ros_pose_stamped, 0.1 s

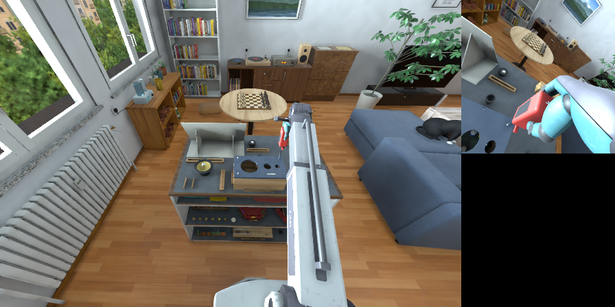R 782 -104 319, -2 -1 -100, 99 -16 -2, 36, tips 12 19 122, 24 69 123, 7 71 123, -8 29 64, -17 31 56. Base. Camera 36 173 879, 73 2 -69, 2 -100 0
pose: {position: {x: 0.7823, y: -0.1040, z: 0.3186}, orientation: {x: -0.761, y: -0.648, z: 0.011, w: 0.004}}
gripper: {position: 0.0362}
thumb: {thumb_x: 0.0124, thumb_y: 0.0186, thumb_z: 0.1218}
index: {index_x: 0.0238, index_y: 0.0687, index_z: 0.1227}
middle: {middle_x: 0.0067, middle_y: 0.0708, middle_z: 0.1231}
ring: {ring_x: -0.0077, ring_y: 0.0290, ring_z: 0.0638}
little: {little_x: -0.0168, little_y: 0.0313, little_z: 0.0561}
base: {forward: 0.0000, left: 0.0000, turn_left: 0.000}

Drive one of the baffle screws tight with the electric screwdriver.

pose: {position: {x: 0.7825, y: -0.1030, z: 0.3179}, orientation: {x: -0.754, y: -0.657, z: 0.011, w: 0.004}}
gripper: {position: 0.0211}
thumb: {thumb_x: 0.0276, thumb_y: 0.0499, thumb_z: 0.1115}
index: {index_x: 0.0219, index_y: 0.0551, index_z: 0.1191}
middle: {middle_x: 0.0051, middle_y: 0.0539, middle_z: 0.1172}
ring: {ring_x: -0.0080, ring_y: 0.0291, ring_z: 0.0629}
little: {little_x: -0.0165, little_y: 0.0313, little_z: 0.0576}
